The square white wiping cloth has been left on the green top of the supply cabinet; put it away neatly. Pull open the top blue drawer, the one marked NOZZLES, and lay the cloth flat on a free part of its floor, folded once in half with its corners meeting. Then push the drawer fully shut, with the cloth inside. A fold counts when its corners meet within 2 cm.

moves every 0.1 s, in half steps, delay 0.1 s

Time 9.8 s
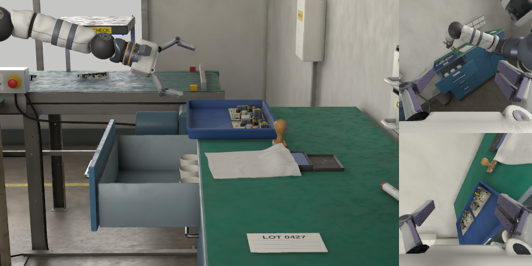C515 R502571673597522506485584449120e379546668 L294560694593511466464541416120e194570668

R609472376423460475500e618572479
R574518375415460496500e612576468
R546558372414464514500e601576458
R518584371419470532500e587568449
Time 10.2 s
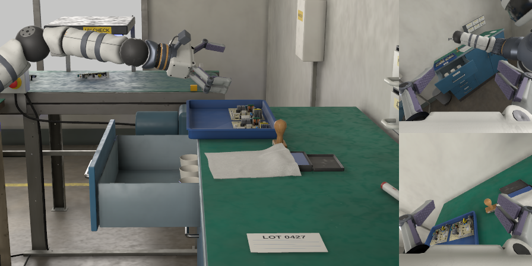C515 R519572648594525522509545411120e402559661 L294560694593511466464541416120e194570668

R494598367429480542500e571558446
R474592375443488546500e554546449
R468578390455496543500e543540457
R469556417467500535500
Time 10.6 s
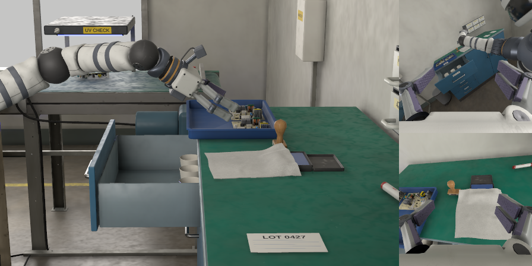C515 R515590623580559514512507401120e414569651 L294560694593511465464541416120e194570668

R480530454482502521500
R491512482
R499502496500500502500
R500500500
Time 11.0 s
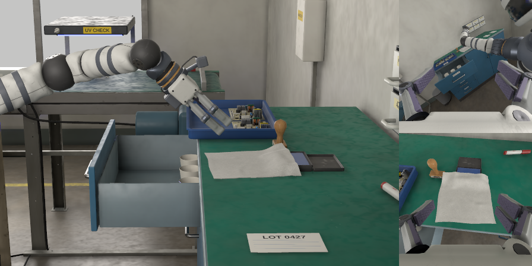C515 R513594617574567508511500401120e415571648 L294560694593511465464541416120e194570668

hold
R500500502500500500460
R514516503496500501500
R534544504491502502500
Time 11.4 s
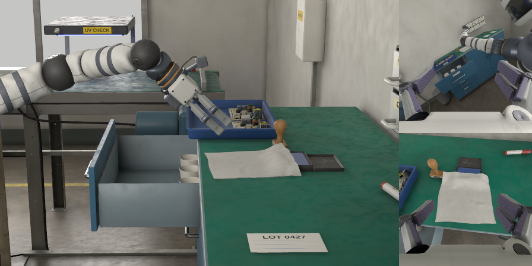C515 R513594617574567508511499401120e416571648 L294560694593511465464541416120e194570668

R548566507489504504500
R551572508487504506500
R540564505489502504500
R524560502
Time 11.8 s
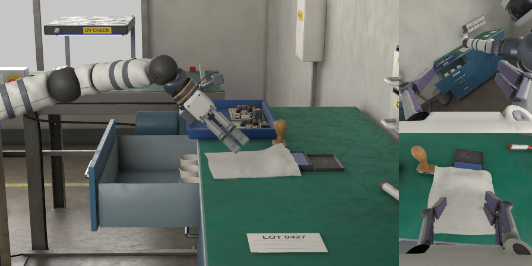C515 R523608618571570500509491401080e420579643 L294560694593511465464541416120e194570668

R512548502498500500500
R504534503
R500520502
hold
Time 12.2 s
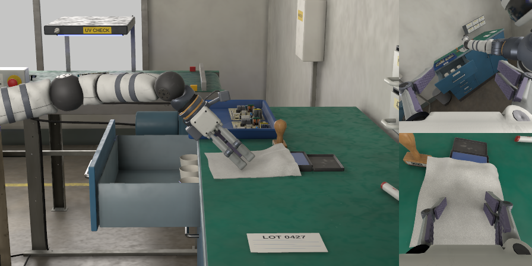C515 R524615619571570499509490401080e420582643 L294560694593511465464541416120e194570668

hold
hold
R483504491500502502500
R465504481500504502500
R454506475500506502500
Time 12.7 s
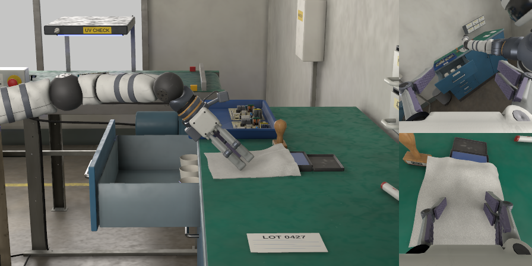C515 R522615618571570499508490401080e419581647 L294560694593511465464541416120e194570668

R453506471500506502500
R461506456500506502500
R472506442
R485506428500504502500
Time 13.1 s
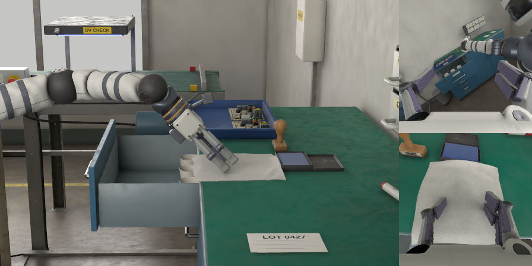C515 R513615611572570496505490401080e417580650 L294560694593511465464541416120e194570668

R495506420500504502500
R499506416500504502500e522502445
R502506415
R501506417500502500500
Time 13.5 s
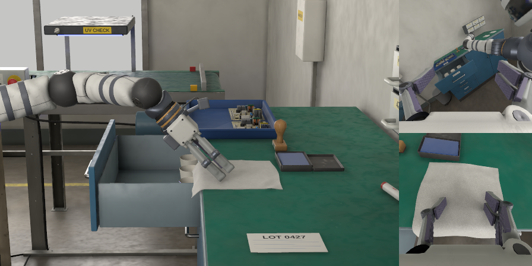C515 R512615596571570495503490401080e421580641 L294560694593511465464541416120e194570668

R503506419500504500500
R503506429
R502506445
R500506465e507524473
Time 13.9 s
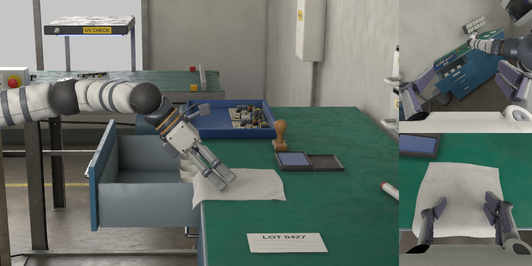C515 R512615581571570494501490401080e424584630 L294560694593511465464541416120e194570668

Re505514487
hold
hold
hold
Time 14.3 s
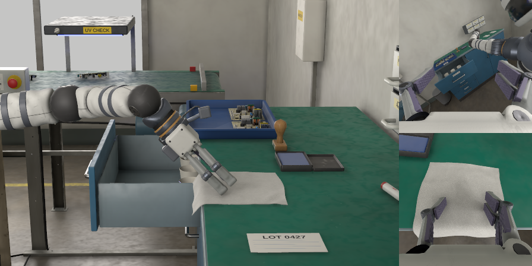C515 R512615578571570494501490401080e424586629 L294560694593511465464541416120e194570668

R495482495504502501497
R485460491511506498490
R470454478528518489500
R453464467548530483500e500504500
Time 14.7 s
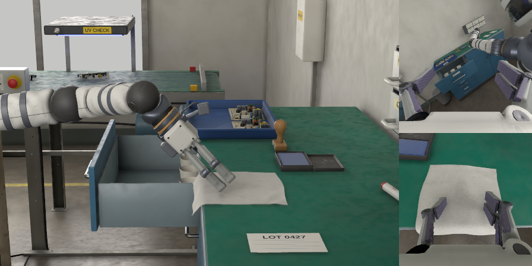C515 R510610577572570495498495400076e424586628 L294560694593511465464541416120e194570668

R445476457559538478490e500506498
R445480455561540477483e501502496
R445484455563540477500e501506492
R449486458561536477496e503510486
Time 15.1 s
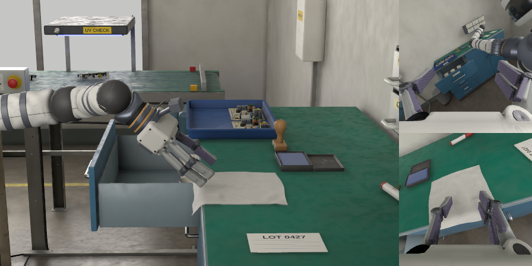C515 R500605569581559501475535410053e424586627 L294560694593511465464541416120e194570668

R455498459563534477500
R462510464564532475500
R471520470566530476500
R477528473566528474500
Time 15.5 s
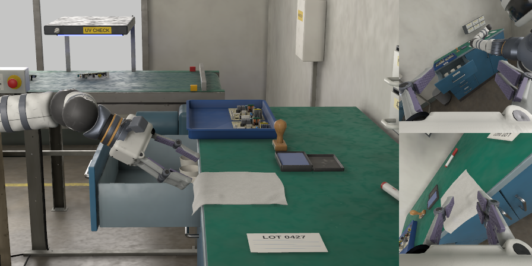C515 R491605561590543503467574441050e425588625 L294560694593511465464541416120e194570668

R480536476564526471500
R483544481561522469500
R490554488553516467500
R497558493542510469500
